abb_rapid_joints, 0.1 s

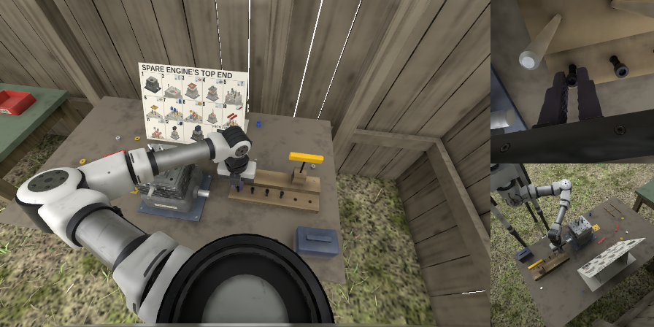R joints -67 86 107 127 103 79 128, 608 25 60, 0 0 -100, -16 -99 0, 12. Torso joints 663. Base. Head 0 54. Camera 243 0 694, 59 0 -81, 0 -100 0
MoveAbsJ [-67.3,86.1,106.5,126.8,103.1,79.4,127.7], vmax, fine, tool0;
g_MoveTo 11.9;
Set_torso [662.7];
Set_base [0.0,0.0,0.0];
Set_head [0.0,54.1];

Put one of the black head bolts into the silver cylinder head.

MoveAbsJ [-67.4,86.7,105.6,127.3,102.0,79.8,127.7], vmax, fine, tool0;
g_MoveTo 7.9;
Set_base [-0.1,0.2,0.0];
